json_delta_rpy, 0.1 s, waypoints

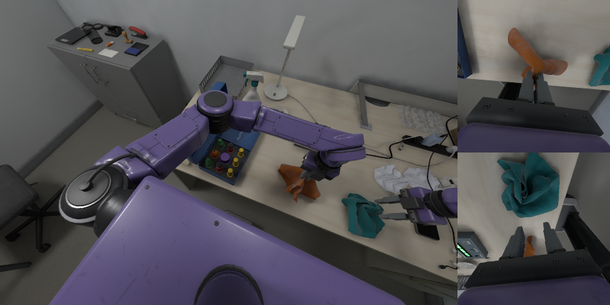R 400 -425 143, -6 24 -97, -96 -27 0, 40. L 400 -153 160, 0 0 -100, -4 -100 0, 9. Base. Head 25 62. Camera 108 26 697, 43 20 -88, 42 -91 0

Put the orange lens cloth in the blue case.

{"right": {"position": {"x": 0.4, "y": 0.4, "z": 0.0}, "rotation": {"roll": -0.1, "pitch": 0.0, "yaw": 0.2}}, "left": {"position": {"x": 28.9, "y": 20.9, "z": -9.2}, "rotation": {"roll": -0.3, "pitch": -0.1, "yaw": 0.4}, "grip": 0.06}, "head": {"pan": -0.3, "tilt": -0.1}}
